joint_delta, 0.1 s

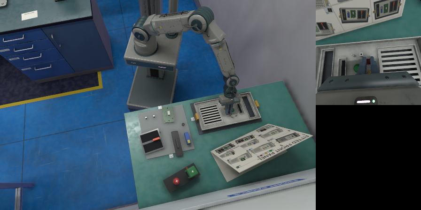R joints -77 53 -15 88 -37 20 -101, 404 581 46, 51 22 -83, 39 -92 0, 11. Torso joints 542. Base. Camera 878 271 1176, -36 -10 -93, -19 98 -3

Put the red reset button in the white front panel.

R492504490501497495509496 B500500500
